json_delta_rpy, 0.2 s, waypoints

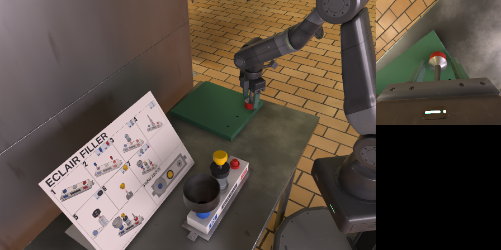R 346 -383 906, 0 0 -100, -33 94 0, 59. Camera 625 575 1668, -2 -74 -67, -99 8 -7

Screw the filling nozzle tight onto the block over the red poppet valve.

{"arm": {"position": {"x": 0.7, "y": 0.1, "z": 0.3}, "grip": 0.32}}
